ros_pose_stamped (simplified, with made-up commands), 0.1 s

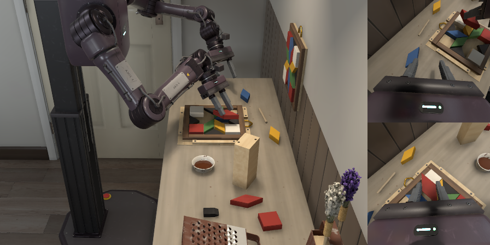R 500 -84 85, 49 -44 -75, -66 -75 1, 37. L 515 167 94, 37 -57 -73, -84 -55 0, 55. Base. Camera 432 -1502 939, -5 84 -54, 100 5 -2
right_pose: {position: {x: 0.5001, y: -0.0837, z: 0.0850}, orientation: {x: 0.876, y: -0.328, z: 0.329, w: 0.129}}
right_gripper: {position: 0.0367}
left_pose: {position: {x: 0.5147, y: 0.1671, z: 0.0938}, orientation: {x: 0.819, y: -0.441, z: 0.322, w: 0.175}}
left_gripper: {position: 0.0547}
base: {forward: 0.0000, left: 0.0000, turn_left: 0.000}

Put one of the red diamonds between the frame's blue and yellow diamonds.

right_pose: {position: {x: 0.5027, y: -0.0714, z: 0.0695}, orientation: {x: 0.869, y: -0.349, z: 0.325, w: 0.132}}
right_gripper: {position: 0.0270}
left_pose: {position: {x: 0.5147, y: 0.1668, z: 0.0939}, orientation: {x: 0.819, y: -0.441, z: 0.322, w: 0.175}}
base: {forward: -0.0001, left: -0.0002, turn_left: 0.000}
